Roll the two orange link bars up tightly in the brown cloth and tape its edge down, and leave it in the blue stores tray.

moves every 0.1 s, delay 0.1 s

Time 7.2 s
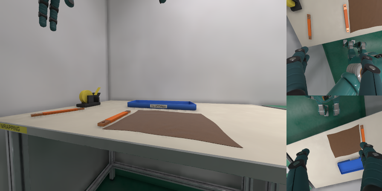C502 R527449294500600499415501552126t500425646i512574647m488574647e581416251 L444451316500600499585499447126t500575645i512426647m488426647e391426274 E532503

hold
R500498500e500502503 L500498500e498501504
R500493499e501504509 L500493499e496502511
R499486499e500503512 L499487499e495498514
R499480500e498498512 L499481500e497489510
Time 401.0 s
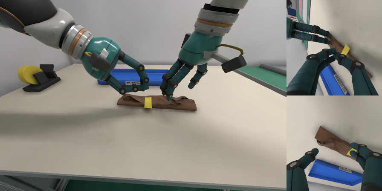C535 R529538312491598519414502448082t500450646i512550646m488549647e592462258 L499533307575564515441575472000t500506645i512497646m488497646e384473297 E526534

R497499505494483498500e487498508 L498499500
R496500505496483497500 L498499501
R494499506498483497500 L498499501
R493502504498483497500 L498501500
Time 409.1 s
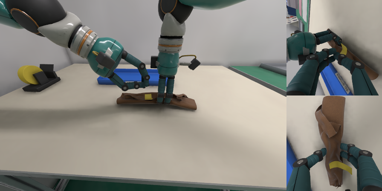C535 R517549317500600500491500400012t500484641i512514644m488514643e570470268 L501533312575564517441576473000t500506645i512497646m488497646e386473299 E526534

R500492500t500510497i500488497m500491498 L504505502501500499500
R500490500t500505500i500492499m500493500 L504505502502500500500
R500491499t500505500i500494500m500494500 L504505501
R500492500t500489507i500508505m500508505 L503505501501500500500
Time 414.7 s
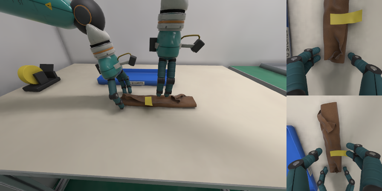C535 R516539318500600500491500400061t500460646i512539646m488539647e570465268 L483552320526597499493500400071t500545646i512456647m488456646e397476307 E526534

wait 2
Lt500496500i500504500m500504500
Lt500495500i500505500m500505500
Li500505500m500505500
Lt500495500i500505500m500505500
Lt500495500i500505500m500505500
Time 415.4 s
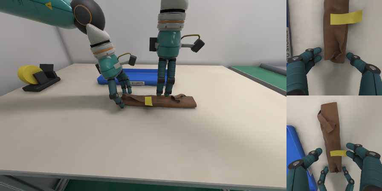C535 R516539317500600500491500400061t500460646i512539646m488539647e570465268 L483552320526597498493500400063t500541646i512460647m488460646e397476307 E526534

Lt500495500i500505500m500505500
Lt500495500i500505500m500505500
Lt500495500i500505500m500505500
Lt500495500i500505500m500505500
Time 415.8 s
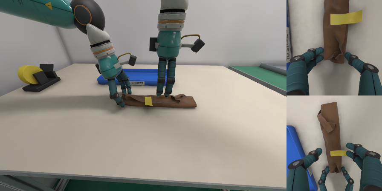C535 R516539317500600500491500400061t500460646i512539646m488539647e570465268 L483552320526597498493500400053t500535646i512466647m488464646e397476307 E526534

Lt500494500i500505500m500505500
Lt500494500i500505500m500505500
Lt500494500i500505500m500505500
Lt500494500i500505500m500505500
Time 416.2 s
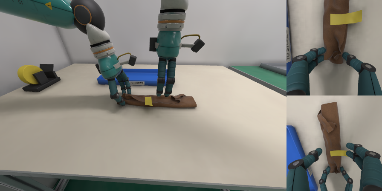C535 R516539317500600500491500400061t500460646i512539646m488539647e570465268 L483552320526597498493500400042t500529646i512471647m488468646e397476307 E526534

Lt500494500i500505500m500505500
Lt500493499i500506500m500505500
Lt500493499m500505500
Lt500498499i500502499m500505500
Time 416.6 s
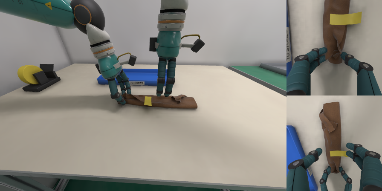C535 R516539317500600500491500400061t500460646i512539646m488539647e570465268 L483552320526597498493500400034t500525646i512473647m488474646e397476307 E526534

Lm500505500
Lm500505500
Lm500505500
Lm500505500
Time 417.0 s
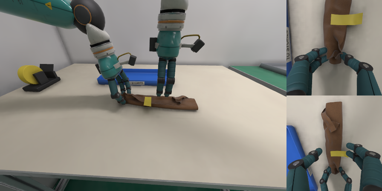C535 R516539317500600500491500400061t500460646i512539646m488539647e570465268 L483552320526597498493500400030t500524646i512474647m488479646e397476307 E526534

Lm500505500
Lm500505500
Lm500505500
Lm500505500
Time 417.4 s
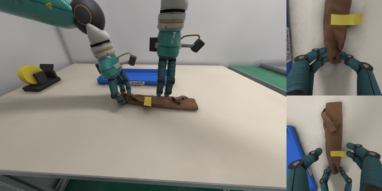C535 R516539317500600500491500400061t500460646i512539646m488539647e570465268 L483552320526597498493500400028t500524646i512474647m488484646e397476307 E526534

Lm500505500
Lm500505500
Lm500505500
Lm500505500
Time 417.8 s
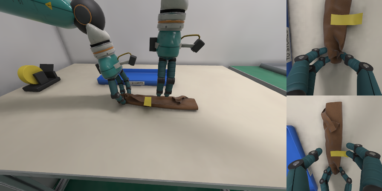C535 R516539317500600500491500400061t500460646i512539646m488539647e570465268 L483552320526597498493500400025t500524646i512474647m488488647e397476307 E526534

Lm500505500
L500501499m500506500
Lm500506499
Lm500507499
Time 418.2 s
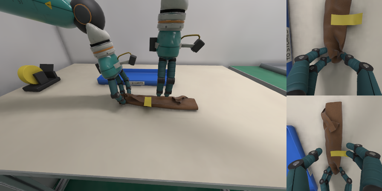C535 R516539317500600500491500400061t500460646i512539646m488539647e570465268 L483552320526597499493500400024t500524646i512475646m488492648e397476307 E526534

Lm500507499
Lm500506499
Lt500490497i500507498m500507496
Lt500480493i500515496m500513493
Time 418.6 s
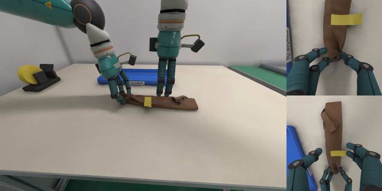C535 R516539317500600500491500400061t500460646i512539646m488539647e570465268 L483552320526597498493500400021t500524646i512475646m488497647e397476307 E526534

Lt500474488i500521493m500517489
Lt500479491i500519494m500513493
Lt500491497i500508499m500509497
Li500504499
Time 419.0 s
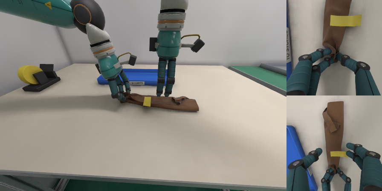C535 R516539317500600500491500400061t500460646i512539646m488539647e570465268 L483552320526597498493500400000t500512642i512487644m488502644e397476307 E526534

Lt500490497i500505499m500510496
Lt500488496i500507498m500511495
Lt500487494i500508497m500512494
Lt500486493i500509497
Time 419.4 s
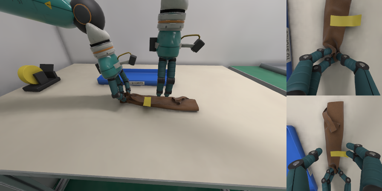C535 R516539318500600500491500400061t500460646i512539646m488539647e570465268 L483552320526596498493500400000t500511643i512488644m488503645e397476307 E526534

Lt500485493i500510497m500513493
Lt500484492m500514492
Lt500483492i500510496
Li500511496m500515492
Lt500482491i500512495m500515491
Lt500484492i500510496m500514492
Lt500488495i500507498m500510495
Lt500492497i500504499m500507496
Lt500495499i500501500m500505498
Lt500494498i500502499m500506497
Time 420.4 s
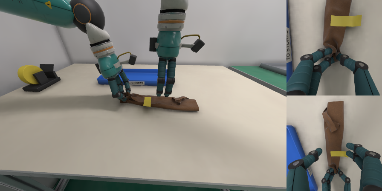C535 R516539317500600500491500400061t500460646i512539646m488539647e570465268 L483552320526596498493500400000t500511643i512488645m488502645e397475307 E526534

Lt500493498i500503499m500507497
Lt500492497i500505498m500508496
Lt500491496
Lt500490496i500506498m500509495
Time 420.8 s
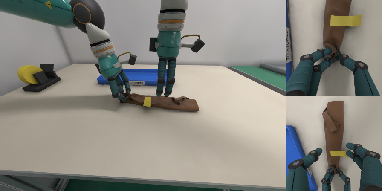C535 R516539317500600500491500400061t500460646i512539646m488539647e570465268 L483551320526596498493500400000t500511644i512488645m488502646e397475307 E526534

Lt500490495i500507498m500510495
Lt500489495
Lt500488494i500508497m500511494
Lt500487494
Li500509496m500512493
Lt500486493i500510496m500513493
Lt500485493
Lt500488494i500508497m500511494
Lt500492496i500505498m500508495
Lt500496499i500502500m500505498
Li500501500
Lt500495498i500502499
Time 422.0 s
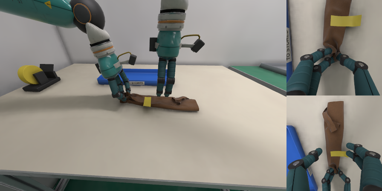C535 R516539317500600500491500400061t500460646i512539646m488539647e570465268 L483551320526596498493500400000t500511644i512488645m488502646e397475307 E526534

Lt500494498i500503499m500506497
Lt500493497i500504498m500507496
Li500505499
Lt500492496i500505498m500508495
Lt500491496i500506498
